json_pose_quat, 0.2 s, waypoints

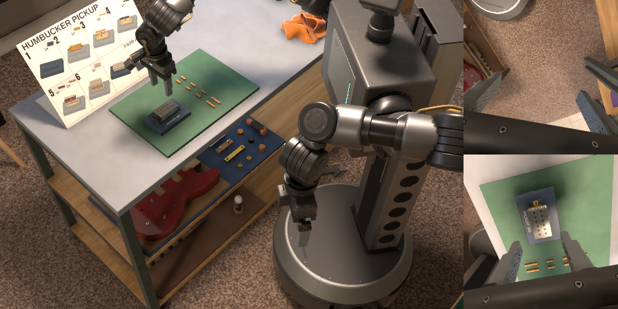R 629 -172 156, 0 0 -100, 62 -78 1, 57. L 348 436 294, 0 0 -100, 0 100 0, 110. Camera 546 1049 1301, -6 -63 -78, -99 13 -3
{"right": {"position": [0.629, -0.172, 0.156], "rotation": [0.003, 0.944, 0.329, 0.001], "gripper": 0.057}, "left": {"position": [0.348, 0.436, 0.294], "rotation": [0.000, 0.000, 1.000, 0.000], "gripper": 0.110}}

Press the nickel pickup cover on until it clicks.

{"right": {"position": [0.629, -0.172, 0.164], "rotation": [-0.001, 0.944, 0.329, -0.002]}}
